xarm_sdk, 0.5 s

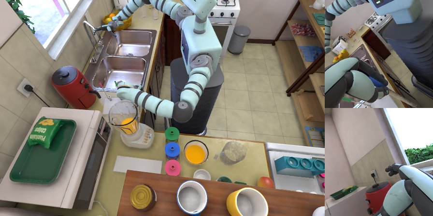R 585 -262 1274, 0 98 -19, 94 7 35, 81, tips 13 -31 89, 18 110 90, 3 110 91. L 373 251 1208, -10 2 -100, 27 96 -1, 2, tips 13 -31 104, 20 -44 105, 5 -48 105. Base. Camera 289 850 2026, -3 -52 -85, -99 13 -5
right.set_servo_cartesian([585.0, -261.7, 1273.5, 119.1, -66.7, 153.1])
right.set_gripper_position(850)
right.move_thumb(12.7, -31.1, 89.2)
right.move_index(18.2, 110.0, 89.6)
right.move_middle(3.3, 110.3, 90.8)
left.set_servo_cartesian([373.0, 251.0, 1208.1, -179.7, -5.7, 164.2])
left.set_gripper_position(20)
left.move_thumb(12.6, -31.5, 104.0)
left.move_index(19.9, -44.0, 105.4)
left.move_middle(4.9, -47.9, 105.3)
base.move(0.0, 0.0, 0.0)

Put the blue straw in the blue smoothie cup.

right.set_servo_cartesian([584.7, -261.3, 1273.7, 119.1, -66.7, 153.0])
right.move_thumb(12.7, -30.5, 89.2)
right.move_index(18.3, 110.0, 89.6)
right.move_middle(3.2, 111.0, 91.4)
left.set_servo_cartesian([310.7, 376.9, 1229.3, -179.9, -6.3, 166.8])
left.set_gripper_position(0)
left.move_thumb(12.4, -37.3, 102.1)
left.move_index(19.1, -41.1, 104.3)
left.move_middle(4.7, -43.6, 103.0)
